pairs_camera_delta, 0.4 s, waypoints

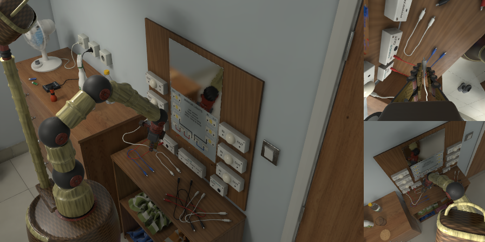R -157 138 2056, -19 57 80, -36 72 -59, 11. Base. Camera 1513, 0 -80 -60

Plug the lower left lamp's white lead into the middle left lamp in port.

position x=-10 y=-80 z=-10 rotation rx=+19.8 ry=-16.9 rz=-14.8 grip=-11 | base forward=+0 left=+0 turn_left=+0.0
